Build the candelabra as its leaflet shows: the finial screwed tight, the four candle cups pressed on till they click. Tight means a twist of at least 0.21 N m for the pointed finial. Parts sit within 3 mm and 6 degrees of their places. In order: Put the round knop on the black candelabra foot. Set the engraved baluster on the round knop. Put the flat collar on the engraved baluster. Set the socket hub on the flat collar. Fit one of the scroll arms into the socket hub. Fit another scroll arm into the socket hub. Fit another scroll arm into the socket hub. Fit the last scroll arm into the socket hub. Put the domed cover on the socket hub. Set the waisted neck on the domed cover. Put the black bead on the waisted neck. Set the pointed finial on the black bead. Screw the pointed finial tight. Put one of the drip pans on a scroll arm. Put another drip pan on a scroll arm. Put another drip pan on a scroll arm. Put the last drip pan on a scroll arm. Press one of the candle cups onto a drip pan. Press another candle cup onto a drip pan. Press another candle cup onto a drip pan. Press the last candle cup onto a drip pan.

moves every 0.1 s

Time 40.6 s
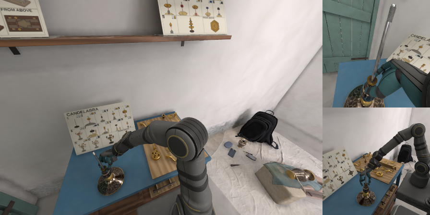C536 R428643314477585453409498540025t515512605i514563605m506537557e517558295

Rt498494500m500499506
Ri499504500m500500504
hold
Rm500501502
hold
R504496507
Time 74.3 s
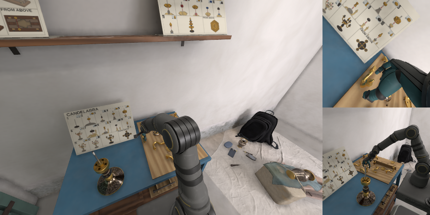C536 R469657375503600493458508591033t513508605i513571606m505536562e514562301

Rt499500500i500498500
R501506500t500508499i501493499m500500499
Rt500499500i500497500m500500501
Rt500503500i500496500
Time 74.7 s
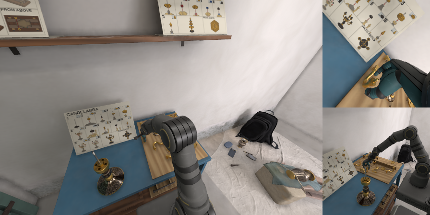C536 R469660375503600493458508591023t513515604i513564605m505537562e513563302

Rt500506499i500493499m500500501
Rt501519496i502481495m500500498
Rt500504500i500498500m500500499
Rt500502501i499498501m500500501
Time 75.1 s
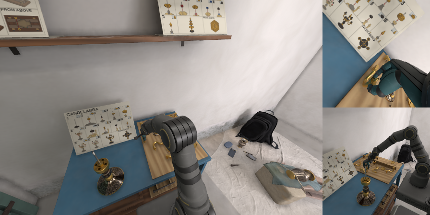C536 R469660374503600493458508591008t513524603i514553604m505536561e513563302

Rt500501500i499500500m500500501
Rt501514496i501486496m500500498
Rt502525491i504476490
Rt502524491i504477491m500500497
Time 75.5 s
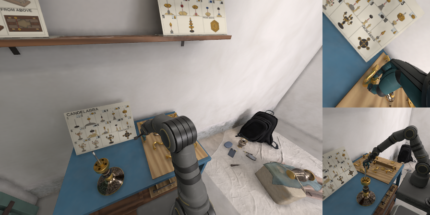C536 R469660374503600493458508591006t513525603i513552604m505536560e513563302

R500496499t502516495i503485495m500500497
R498479493500501500500t501508498i502492498
R497460485501502501500m500500497
R493449470502504501500
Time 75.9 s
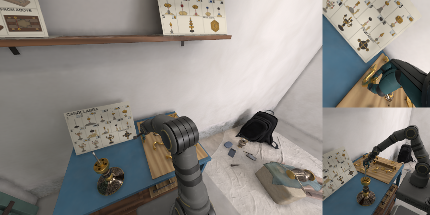C536 R469656373503600493459507591007t513525604i514553605m505536557e514561299

R491446458502505501500t501510497i501489496m500500497
R489449449502506501500t501513496i501487495
R489451445503506501500t502516495i502484494m500500498
R489452443503507501500t502518494i502482493m500501498
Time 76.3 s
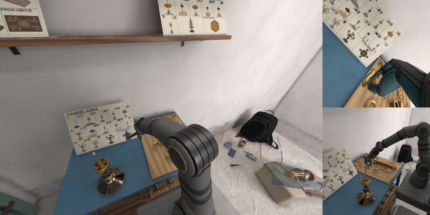C536 R466640359502600496464504593006t513525604i514552605m505536555e519554283

R488452442503507501500t502520492i503480491
R488453442503507501500t503522491i504478490
R487453443503507501500
R486455442503506501500t503523491i505476490
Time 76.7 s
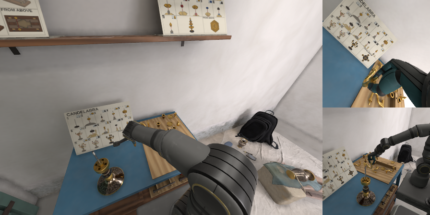C536 R462625342500600500470500595006t514526603i513552604m505537553e527552268

R484457441503506501500t502523491
R481460439503506501500
R477464438503507501500
R472471438503507500500
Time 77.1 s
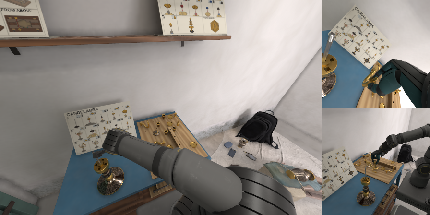C536 R457613324499600504477496597006t514526604i513552605m505537553e534553260

R467479437503507500500
R461491439503507500500
R457501441503506501500
R455510445503506501500
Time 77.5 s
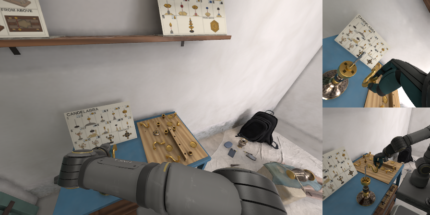C536 R446609305499600507484493598006t514526604i513552605m505537553e530553261

R455515450503506501500
R461520458
R469522468501504501500
R481518480501502501500
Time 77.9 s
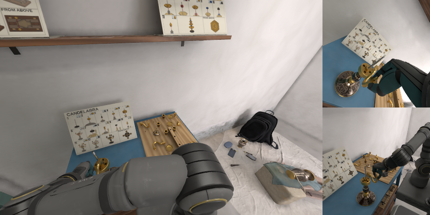C536 R433614291499599510489490599006t514526604i513552605m505537553e515553272

R491511490
hold
hold
hold
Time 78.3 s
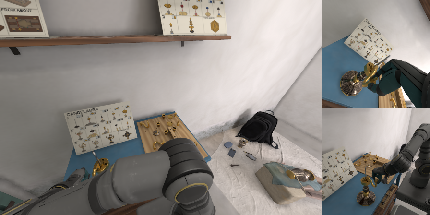C536 R431617288499599511490489599006t514526604i513552605m505537553e511554275

hold
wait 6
R501503500503500500500
R501507499505500500500t501523491i505476488
R501509498505500500500
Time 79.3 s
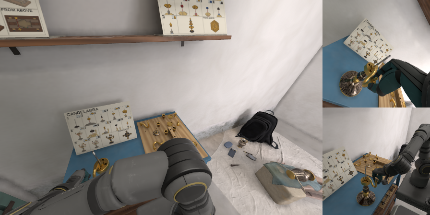C536 R431618288499599514490486599006t513526604i513552605m505537553e510555275

R501508499504500501500
R501506500
R501505501
R501504501500500500500
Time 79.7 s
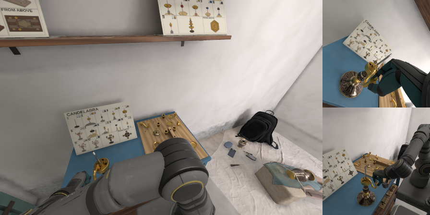C536 R431621287498599516491484598006t512526604i513552605m505537553e509555275

hold
hold
hold
hold
R500494501
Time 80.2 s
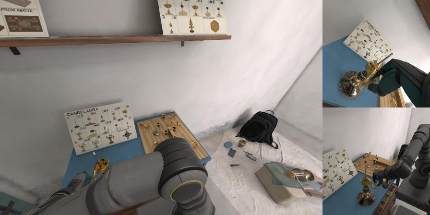C536 R431621287499599516490484598006t512525604i513551604m505537553e509555276

R501490501
R501490501
R501493501
hold
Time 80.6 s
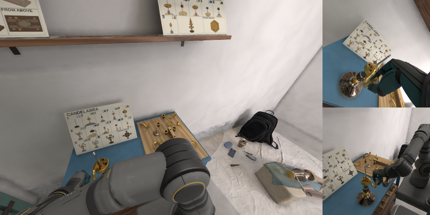C536 R431619287498599516490484598006t512525604i513551604m505537553e510555275

hold
hold
Rt504524490i504478489
hold
hold
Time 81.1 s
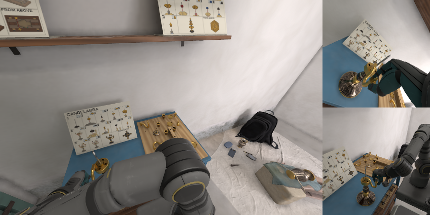C536 R431619287499599516490484598006t512525604i515551605m505537553e510555275

hold
hold
hold
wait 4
Rt505524491i502477489
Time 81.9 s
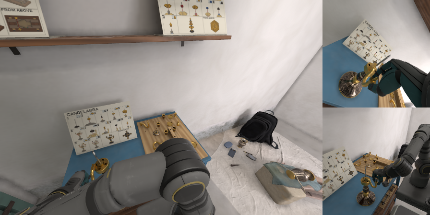C536 R431619287499599516490484598006t512526604i515552605m505537553e510555275

hold
hold
R501498501499504500500
R501498502498508501500
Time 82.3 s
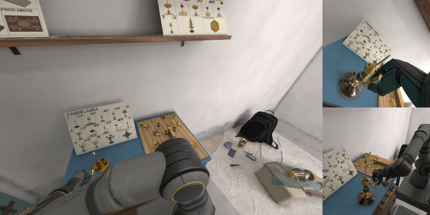C536 R431618287499599516492484598006t513525604i515551605m505537553e510555275

R501497502498511501500
R501498502498512501500
R501498501498509501500
hold
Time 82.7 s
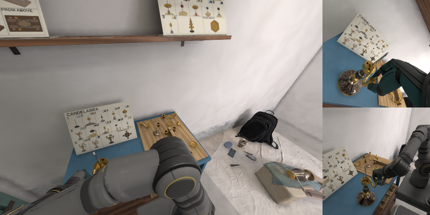C536 R431618287499599513503487599006t513525604i515551605m505537553e507556277

Rt505524490
hold
hold
hold
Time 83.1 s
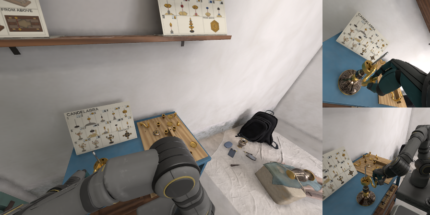C536 R431618287499599513504487599006t515525604i515551605m505537553e506556277

hold
R501501501
R501503501
R501504501
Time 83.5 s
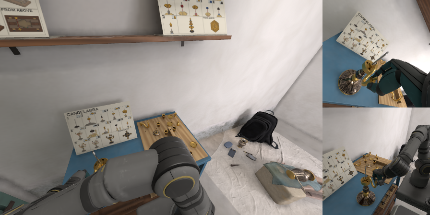C536 R431619287499599513504487599006t515525604i515551605m505537553e506556277

R500505501
R500505501
R501505501
R501504501
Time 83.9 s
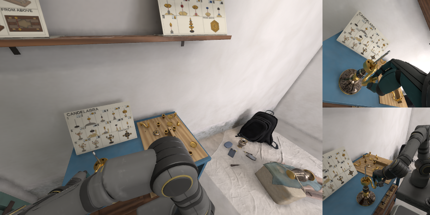C536 R431620287499599513504487599006t515525604i515551605m505537553e506556277

hold
hold
hold
hold
R501494501
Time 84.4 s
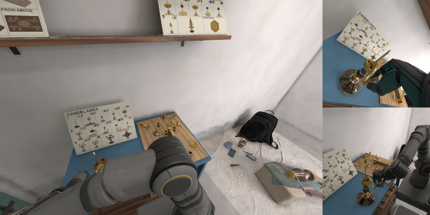C536 R431621287499599513504487599006t516525604i515551605m505537553e505556277

R501490501
R501490501
hold
hold
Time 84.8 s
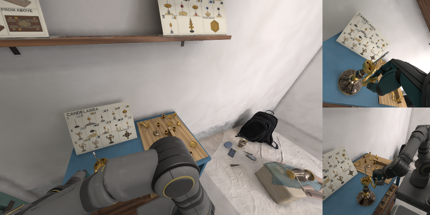C536 R431619287499599513504487599006t516525604i515551605m505537553e506556277

R501498501
hold
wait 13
R501499501500496498500
R502500502499491497500
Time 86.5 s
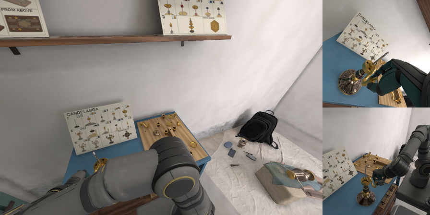C536 R431618287500599513503487599006t516525604i515551605m505537553e506556277

R503500502499487496500
R503501502499486496500
R502502501500489497500
R501503501
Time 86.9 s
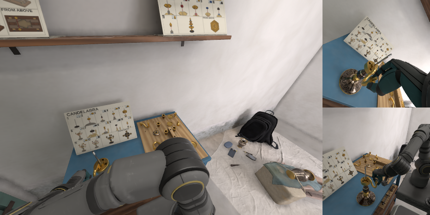C536 R432619288502599512489488599006t516525604i515551605m505537553e510555275

R501504501
R501505501
hold
hold
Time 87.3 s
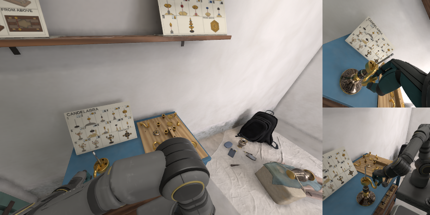C536 R432621288502599512488488598006t516525604i515551605m505537553e510555275

hold
hold
R501500501t501524490
R501501501
R501504501
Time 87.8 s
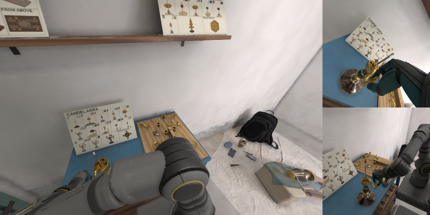C536 R432621288502599512488488599006t515525604i515551605m505537553e510555276

R501505501
R501506501
R501507501
R501507501
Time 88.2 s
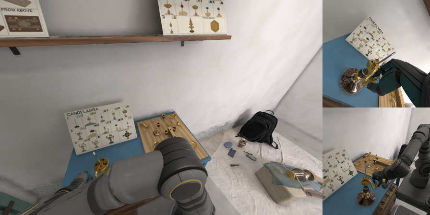C536 R432623288502599512488488599006t515525604i515552605m505537553e509555276

R500507501
R500506501
hold
R501502501
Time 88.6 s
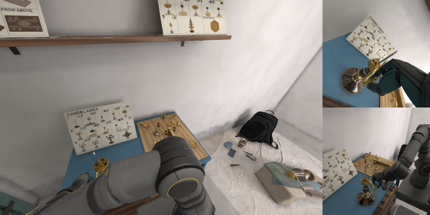C536 R432625288502599512488488599006t515525604i515551605m505537553e508555276

hold
hold
hold
R501500501499500500500t501513496i501488495
Rt501500500i500499500
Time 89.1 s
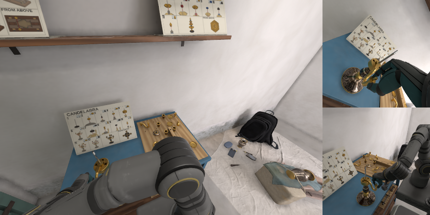C536 R432626288502599512488488599007t515525604i515552605m505537553e508555276

Rt500499500i500501500
Rt500498500i500501500
Ri500502500
Rt500498500i501502500
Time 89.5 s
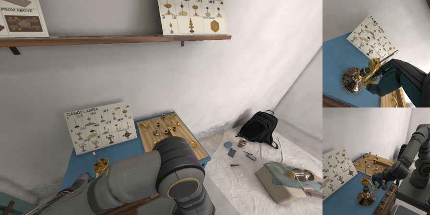C536 R432626288502599512488489599011t515523604i515554605m505537553e508555276

Rt499492500i500508500m500499503
Rt498493500i498507500m500500505
Rt498495500m500500505
Rm500500505
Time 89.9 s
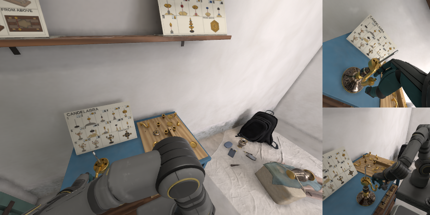C536 R432626288502599512488489599020t513516604i513561605m505537558e508555276

R501487500i499501500m500500505
R501467499
R504457508500498499500
R510464526500493498500i500501500m500500501
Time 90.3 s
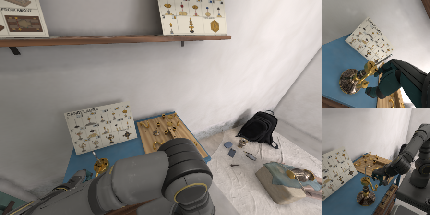C536 R432617288503599512487489598021t513516604i513562605m505537562e511555275

R517483545499489496500
R521500560499486496500
R523511565499485495500
R523516568499484495500
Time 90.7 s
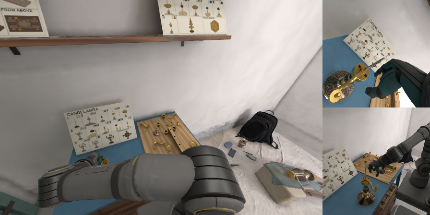C536 R438617305506599511473491596021t513516604i513563605m505537562e520553270

R524518568500484495500
R524519569500484496500
R524519568500484496500
R524519568500484496500
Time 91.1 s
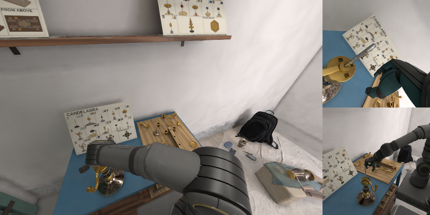C536 R445622326509599512456493590021t513516604i513563605m505537562e523552269

R524518568500484495500
R524519568500484495500
R524519568500485495500
R524519569501485495500
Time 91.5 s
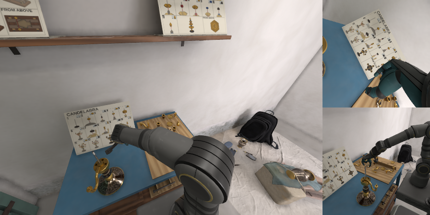C536 R451628346513598513442497581021t513516604i513563605m505537562e521553275

R524519569501485495500
R524519569501484495500
R524519568501484495500
R524519568501484496500e505516553
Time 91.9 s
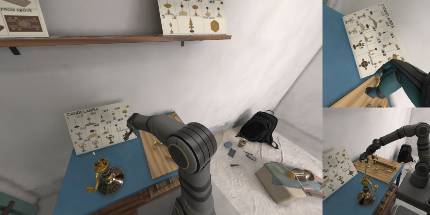C536 R458634367516598516429500570021t513516604i513563605m505537562e518555287

R524519568502484496500
R524518568502484496500
R524518568502484496500
R524519568501484495500
